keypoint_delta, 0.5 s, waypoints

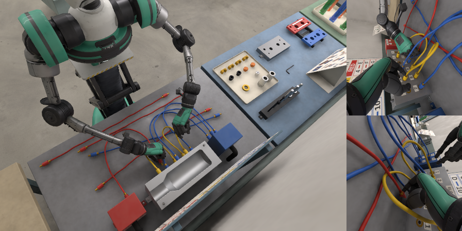R 39 1051 293, 33 86 -39, 84 -8 54, 5, tips 15 32 124, 16 59 125, 7 44 72, -10 41 64, -21 39 58. L 152 929 382, 40 75 -53, 80 0 60, 15, tips 15 -26 124, 15 -68 126, 7 -44 74, -10 -40 66, -22 -39 59. Base. Camera 1068, 9 89 46, 99 -10 0

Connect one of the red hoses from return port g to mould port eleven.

R482485491506497500498498496t502518494i503484494m500500494r500500494l501501496 L500500500504500503497500498t500501500i500500500m500500499r500500500l500500499 B500500500
